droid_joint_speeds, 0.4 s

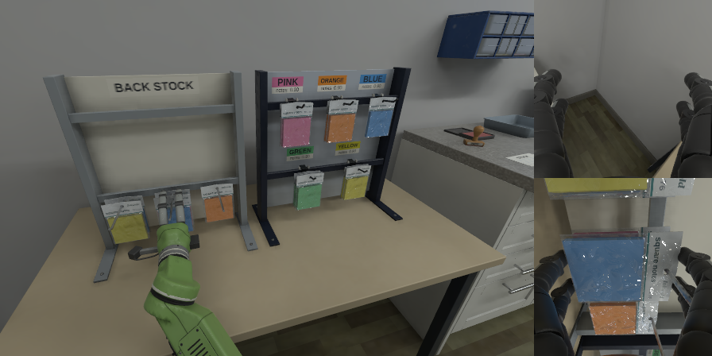R joints -42 14 47 58 -38 -48 55, 690 183 119, 98 20 0, 0 0 100, 112, tips 18 -64 148, 18 64 147, -18 64 147, -18 -63 147. L joints 58 22 74 94 122 145 -135, 325 587 371, 52 83 -20, 85 -48 21, 126, tips 18 74 147, 18 -74 147, -18 -74 147, -18 74 147. Torso joints 373. Base. Head -5 27. Camera 123 -6 510, 89 -8 -46, -9 -100 0

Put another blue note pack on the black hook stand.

[-0.08, -0.27, 0.16, 0.24, 0.06, -0.16, -0.03, 0.23, 0.000, 0.000, 0.000, 0.000, 0.000, 0.000, 0.000, -0.003, 0.000, 0.000, 0.000, 0.000, 0.00, 0.00, 0.00, 0.00, 0.00, 0.00, 0.00, 0.00, 0.000, 0.000, 0.000, 0.000, 0.000, 0.000, 0.000, 0.000, 0.000, 0.000, 0.000, 0.000, 0.000, 0.000, 0.000, 0.000, 0.00, 0.00]
